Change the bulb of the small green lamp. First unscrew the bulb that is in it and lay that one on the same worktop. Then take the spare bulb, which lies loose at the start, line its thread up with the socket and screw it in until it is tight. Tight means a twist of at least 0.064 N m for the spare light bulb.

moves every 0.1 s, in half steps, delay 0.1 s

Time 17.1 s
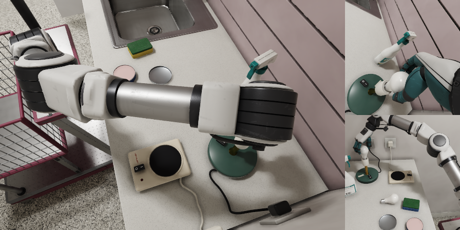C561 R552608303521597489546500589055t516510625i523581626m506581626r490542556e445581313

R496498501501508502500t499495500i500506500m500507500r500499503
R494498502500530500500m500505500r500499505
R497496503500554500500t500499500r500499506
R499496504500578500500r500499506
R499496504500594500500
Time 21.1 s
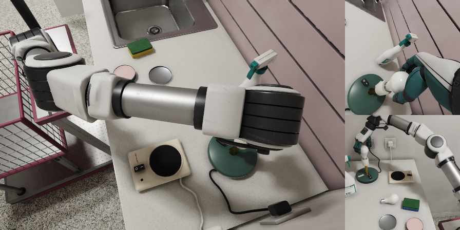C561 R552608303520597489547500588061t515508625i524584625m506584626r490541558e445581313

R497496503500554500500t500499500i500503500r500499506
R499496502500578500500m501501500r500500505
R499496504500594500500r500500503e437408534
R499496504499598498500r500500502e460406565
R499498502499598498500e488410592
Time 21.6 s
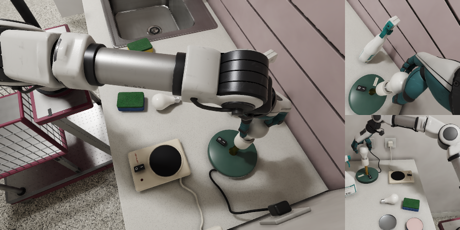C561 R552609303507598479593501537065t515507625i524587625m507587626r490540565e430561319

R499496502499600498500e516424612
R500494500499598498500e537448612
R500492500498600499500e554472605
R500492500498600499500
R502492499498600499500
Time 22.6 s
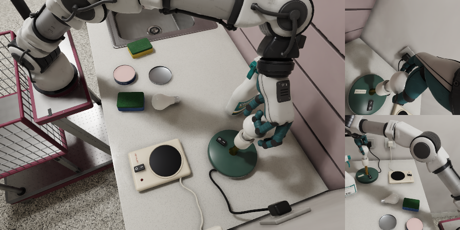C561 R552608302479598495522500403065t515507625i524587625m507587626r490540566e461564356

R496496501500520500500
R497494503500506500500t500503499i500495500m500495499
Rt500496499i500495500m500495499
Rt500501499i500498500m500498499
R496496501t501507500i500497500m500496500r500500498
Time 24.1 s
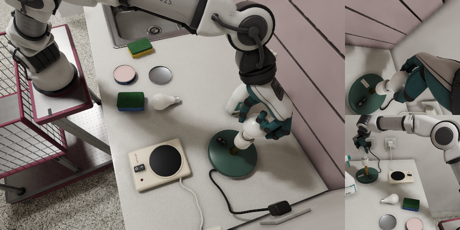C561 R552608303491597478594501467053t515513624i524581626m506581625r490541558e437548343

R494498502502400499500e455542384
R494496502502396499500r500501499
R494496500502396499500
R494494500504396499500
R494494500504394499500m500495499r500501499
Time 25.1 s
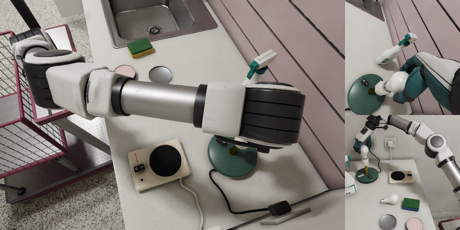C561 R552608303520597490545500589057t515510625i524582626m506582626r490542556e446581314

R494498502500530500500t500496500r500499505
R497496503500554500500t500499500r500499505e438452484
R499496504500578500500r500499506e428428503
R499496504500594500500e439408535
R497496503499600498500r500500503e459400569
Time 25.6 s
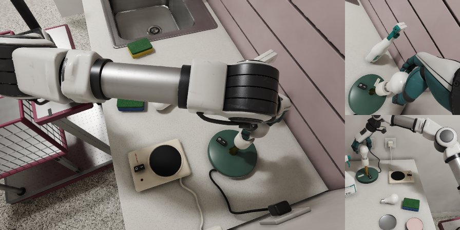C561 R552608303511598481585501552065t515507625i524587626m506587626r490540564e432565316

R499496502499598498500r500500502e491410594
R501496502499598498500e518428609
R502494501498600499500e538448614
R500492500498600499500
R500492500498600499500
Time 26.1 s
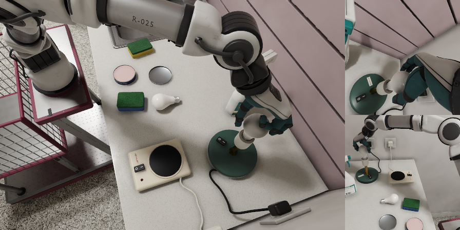C561 R552609303492598480594501466065t515507625i524587626m506587626r490540566e436549342

R502492499498600499500
R501494498498600499500
R499494498496600501500e597570535
R500494500496590501500
R498496501498568501500
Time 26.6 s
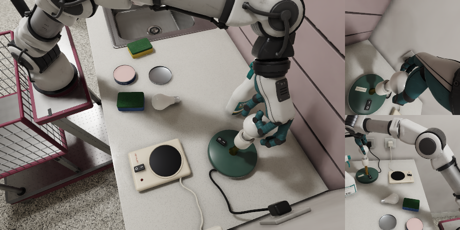C561 R552608302479598493533500405065t515507625i524587626m506587626r490540566e458561355

R497496503498542501500t500509500i500491500m500495500
R497496503499520502500
Rt500503500i500497500m500495500
R496496501500502500500t500498500m501495500
R496496501500494500500t501503499i499498499m500498499
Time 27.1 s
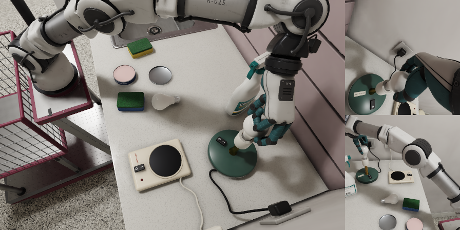C561 R552608303478597497513500401056t514511625i524583626m506582626r490540566e465568356

R496496501500478500500t501508499i499495499m500497499r500500498
R497496503500452500500t501512499i499493500m500495499r500500497
R495494505500424500500
R495494505500406500500t500512499i500493500m500494499r500500497
R495496505501398498500r500500497e406440453
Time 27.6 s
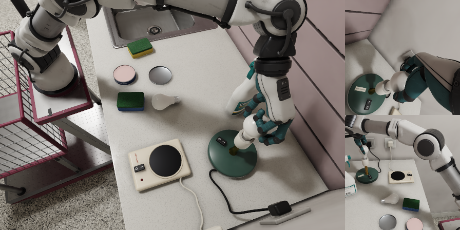C561 R552608303481597486561500421053t515513624i524581626m506581625r490540563e450553353

R493496504501396498500e414464435
R493496504502396499500r500500497e426486419
R493496504502398499500e442514402
R494496502502396499500t502511499r500501497e454542384
R494496500502398499500e475568378
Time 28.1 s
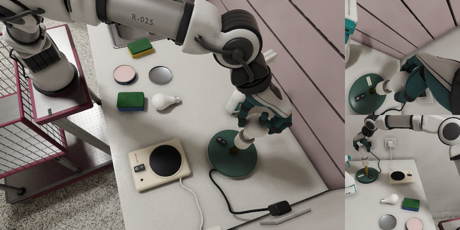C561 R552608303500597477600501504052t513513624i524580626m506580625r490540559e431552331

R494494500502398499500e500590388
R494494500502398499500r500501499e529604411
R494494500502398499500e563612443
R494494500502412499500t501507500i500497500m500498500
R496496501501436502500t499500500i499500500m499500500r500499501
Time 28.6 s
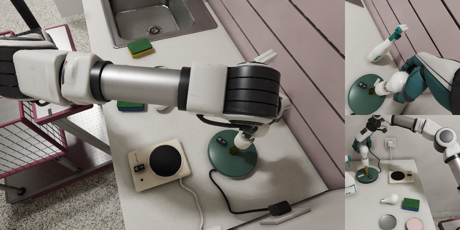C561 R552608303519597487559500581053t515512625i524580626m506580625r490542557e440576312

R497496503501464502500t499498500i500502500m500502500
Rt499496500i500504500m500504500
R496496501498508501500t499495500i500507500m501506500r500500502
R497498503498530501500t500496500r500500505
R497496503500554500500t501498500i500503500r500499506
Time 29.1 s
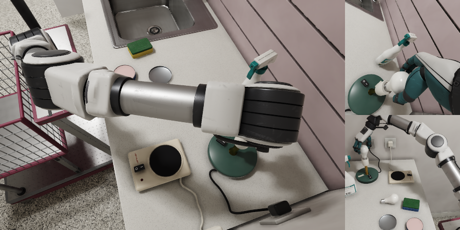C561 R552608303519597488553500585065t514507625i524587626m506586625r490541560e442578313

R499496504500580500500t501500500r500500505
R499496504500594500500r500500503
R499496504500598500500r500500502e463406568
R501498502499598498500e490414592
R501496502498600499500r500500501e516426610
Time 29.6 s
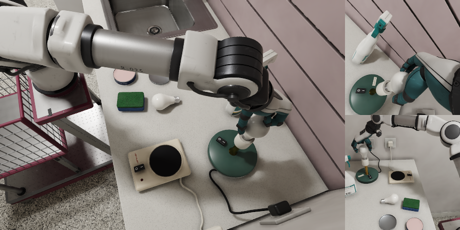C561 R552608303503598479598501519065t515507625i524587626m506586625r490540565e430555326

R501494502498600499500e536448615
R500492500498600499500e552474606
R500492500498602499500e564498590
R499492498498600499500
R501492498496598499500
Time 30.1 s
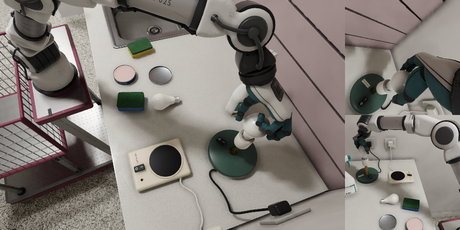C561 R552608303485598485576501435065t515507625i524587626m506586625r490540566e443550350

R501494498496600501500
R501494502496590501500
R498494501498568501500
R497494503498544501500t500504500i500491500m500495500
R497496503499520502500
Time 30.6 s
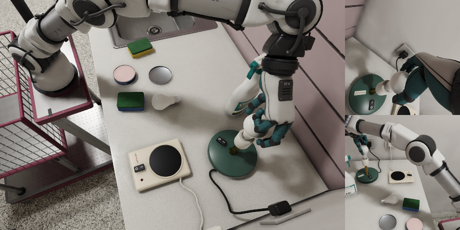C561 R552608303479598497517500401063t515507625i524586626m506586625r490540566e464566356

Rt500504500i500496500m500495500
R496496501500502500500t500504500i499502500m500499500
Rt500504500m500501500
Rt500504500
Rt500500499m500499500
R496496501500492500500t500504499i500498499m500496499r500500499
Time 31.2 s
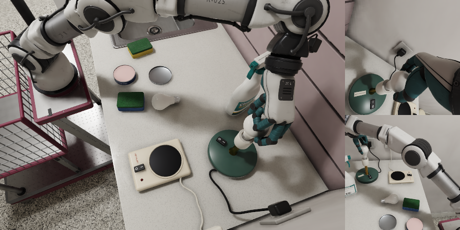C561 R552608303478597497513500401056t515513625i523584626m506584626r490540566e465568357

R496496501500480500500t501508499i500496499m500494499r500500497
R496494501500458500500t501511499i500495499m500494499
R496494501500430500500r500500497e426428481
R495494504499412498500t500513499i500495500m500493499r500500497e410426469
R495494504499406498500e410440460
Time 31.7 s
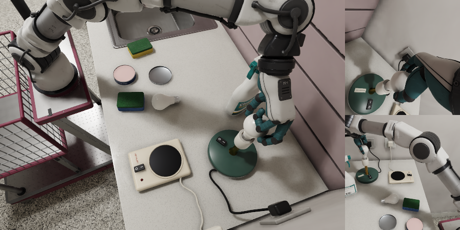C561 R552608303481597487557501418053t516513624i524582625m506581625r490540562e451554353

R495494504499408498500m500494499r500500497
R495494504499418498500r500501497
R494494502501426498500
R496494501502436499500
R496494501502446499500m500493499r500501498
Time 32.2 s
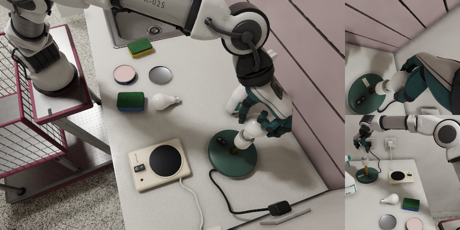C561 R552608303493597478596500472053t515514624i524582625m506581625r490541558e435548341

R496494501501454498500
R496496499501460498500
R496496501500464500500t501512499r500501499
R496492501500470500500e494526456
R496488501502478499500
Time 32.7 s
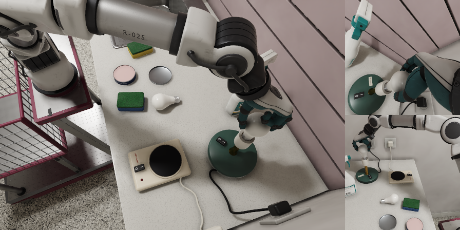C561 R552607303502597477599500511053t515514624i524582625m506581625r490543556e430553329

R496488499502486499500
hold
hold
hold
R496494501
R496488501
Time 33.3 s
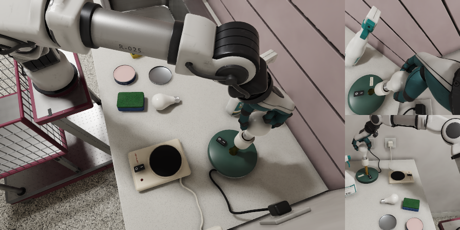C561 R552606303504597478598500519053t515514624i524582625m506581625r490543556e430555326

R497482503
R493480506502500499500
R485482514508504498500
R473490524517508495500
R459504540528512490500
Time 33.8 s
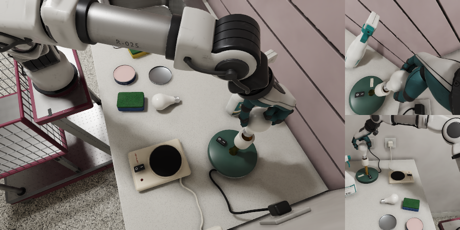C561 R551603305505598482599498517052t515514624i524582625m506581625r490543556e426552327

R448518552536516488500
R441530556542520488500
R442538553547522489500
R446544546549524489500
R452550538547524489500
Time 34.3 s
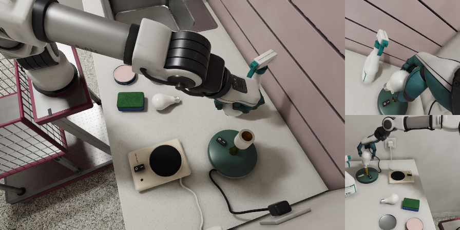C561 R538611320515598516599485497052t515514624i524582625m506581625r490543556e408547324

R457554533545524492500
R460560530545524492500
R466564526543526492500
R467570524544528494500
R470570525542530495500
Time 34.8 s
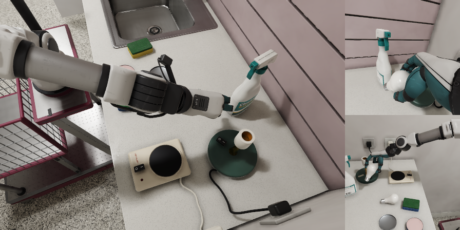C561 R529627329530582548593485467052t515514624i524582625m506581625r490543556e397555311

R473574528540534495500
R476570534532532497500
R477566536529530498500
R479554531520524499500
R486544523512518499500
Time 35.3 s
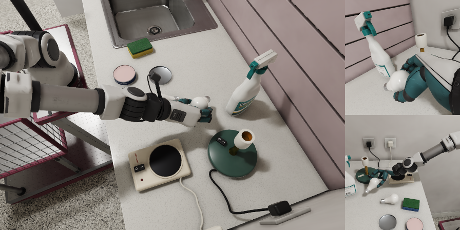C561 R523645337549563560579497439052t515514624i524582625m506581625r490543556e396568299

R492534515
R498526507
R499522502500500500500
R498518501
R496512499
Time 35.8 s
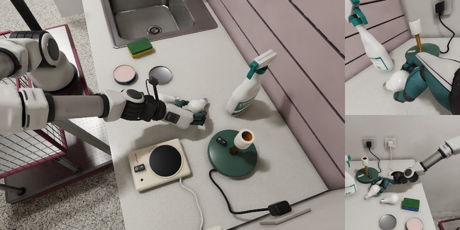C561 R522654339553560560575499434052t515514624i524582625m506581626r490543556e398575295

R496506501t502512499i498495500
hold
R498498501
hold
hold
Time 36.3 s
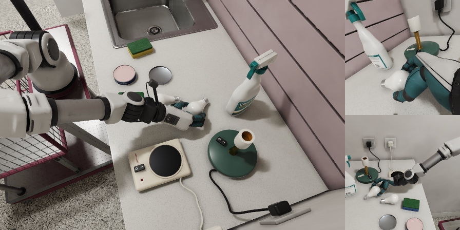C561 R522656339553560560575499434052t517514624i523583625m506581626r490543556e399576294

Rt499509499i500495500m501495499
Rt500503500i500498500m500498500
R498494501t500499500i500501500m500501500
Rt500497500i500503500m500503500
R496490501t500495500i500506500m500505500
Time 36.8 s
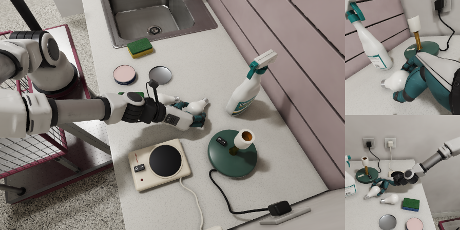C561 R522656339553561559575499434056t516512625i523584625m506582626r490543556e399576294

R493486498t500489500i500509500m500509500r500498504
R490476494t499492500i500505500m500507500r500497506
R487468491500502500500t499494500r500498508
R482462495497506505500t499495500i501503500m500505500
R477462500494512510500r500500504
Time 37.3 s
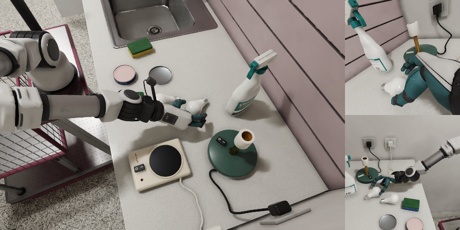C561 R520650338553562558574500433075t515502625i523592626m506591626r490540564e395569299

R468466513490518517500
R461474523489524522500i500501500
R453476532486530525500r500500501
R441480535485530529500
R429480536485528529500e510398715
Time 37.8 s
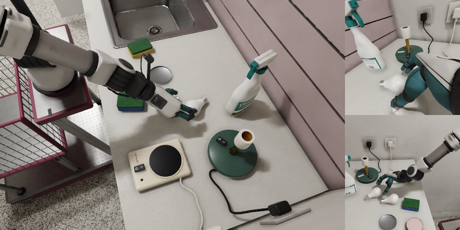C561 R509645343550577539556506418080t515499625i524594626m506595626r490540566e399537336

R421484528485526529500e497426708
R424488517488522524500e487456672
R431488513491516519500e479476626
R446494507494512514500
R465498501496506509500
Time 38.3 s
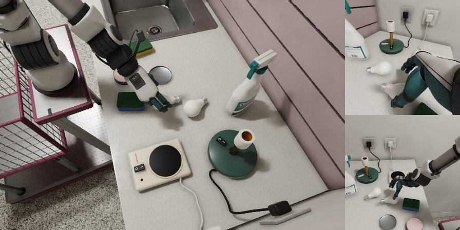C561 R491642347540589523539506408080t515499625i524594626m506595626r490540566e395526376

R482500501497502505500
hold
hold
hold
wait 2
R498498499
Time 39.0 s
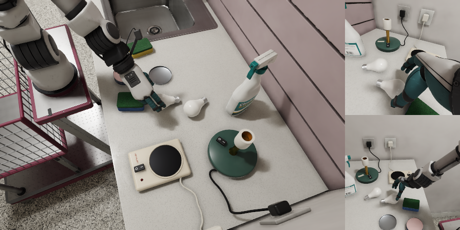C561 R489643347538590522538506408080t515499625i524594626m506595626r490540566e394525378

hold
hold
hold
R499500502
R501506502t500505500i500498500m500498499r500500499
R501516504500502500500t500501500i499500500m500500499r499500500
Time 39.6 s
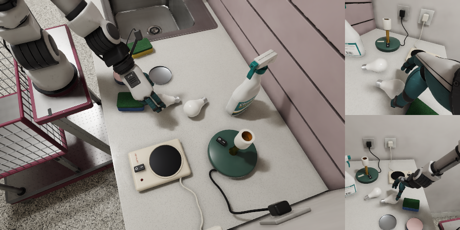C561 R489643347538590522538506408080t515499625i524594626m506594626r490540566e395526376

R504524505t500505500i500497500m500498499r500500499
R505528505499502498500t500501500i500499500m500499500r500500501
R505530505499504498500t500505500i500497500m500496500r500500499
R504530507t500499500i500499500m500499501r500500501
R504528505500502500500
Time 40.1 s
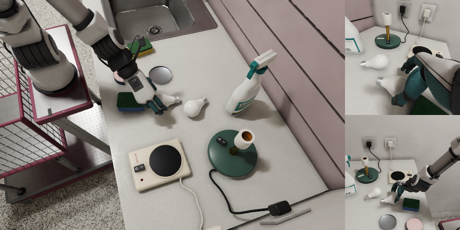C561 R491651347539590521536506407072t515505625i524591626m506591625r490540566e402528363

R501520504m500501500
R501510502502502499500
R499502502
hold
hold
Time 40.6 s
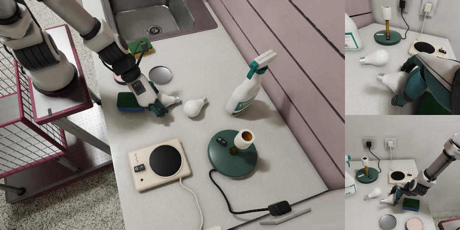C561 R492655348539590521535507406074t515503625i524591626m506592625r490540566e405530358

Rt500504500i500495500m500494500
Rt500510500i500489500m500488500
Rt500510500i500489500m500488500
Rt500509500i500496500m500495500
Rt500502500i500497500m500497500
